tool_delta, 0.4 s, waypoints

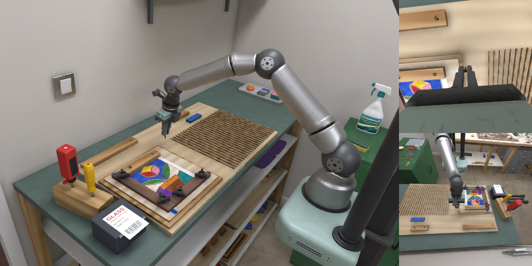R -89 656 1092, -13 99 10, 58 0 81, 8. Base. Camera 762, 4 51 86, 100 -8 0

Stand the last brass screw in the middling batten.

R480408505500500500492 B500500500
